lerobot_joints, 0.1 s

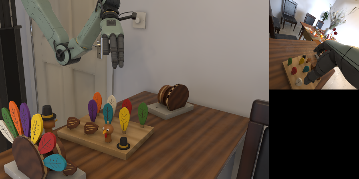R joints 18 35 107 -34 -106 34, 643 -287 272, 10 -11 -99, 32 -94 14, 111, tips 19 -9 149, 30 121 150, 8 121 150, -13 49 80. Torso joints 635. Camera 925 -1183 477, -22 92 -32, 97 24 4
{"j1.pos": 17.6, "j2.pos": 34.7, "j3.pos": 106.7, "j4.pos": -34.0, "j5.pos": -105.6, "j6.pos": 34.5, "grip.pos": 97, "thumb_x.pos": 19.5, "thumb_y.pos": -9.1, "thumb_z.pos": 148.6, "index_x.pos": 30.4, "index_y.pos": 121.2, "index_z.pos": 150.0, "middle_x.pos": 7.9, "middle_y.pos": 121.5, "middle_z.pos": 150.1, "ring_x.pos": -13.2, "ring_y.pos": 48.6, "ring_z.pos": 80.0, "t1.pos": 635.4}

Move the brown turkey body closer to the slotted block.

{"j1.pos": 13.4, "j2.pos": 34.0, "j3.pos": 104.5, "j4.pos": -32.9, "j5.pos": -102.3, "j6.pos": 34.7, "grip.pos": 97, "thumb_x.pos": 19.6, "thumb_y.pos": -8.9, "thumb_z.pos": 148.6, "index_x.pos": 30.3, "index_y.pos": 121.5, "index_z.pos": 149.9, "middle_x.pos": 7.9, "middle_y.pos": 121.8, "middle_z.pos": 149.9, "ring_x.pos": -13.2, "ring_y.pos": 48.6, "ring_z.pos": 79.6, "t1.pos": 635.4}
